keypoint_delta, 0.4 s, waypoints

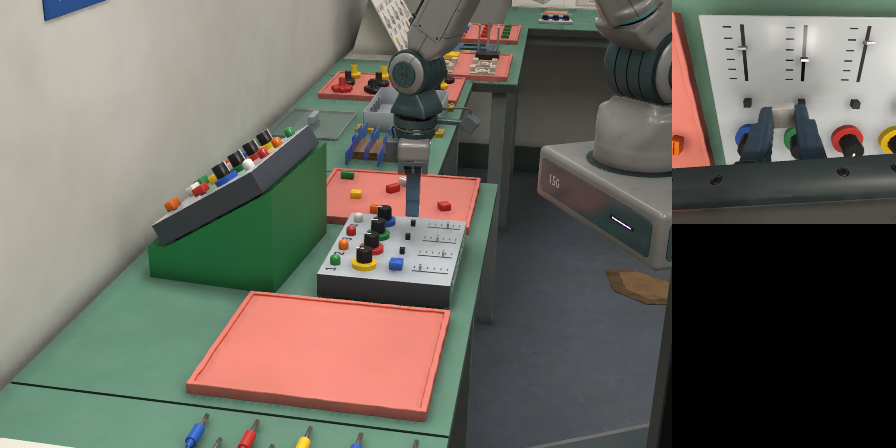R 124 549 1454, 0 100 0, -12 0 -99, 19. Base. Camera 1420, 0 37 93, 100 0 0

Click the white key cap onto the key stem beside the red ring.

R480512425499499481500499519 B500500500
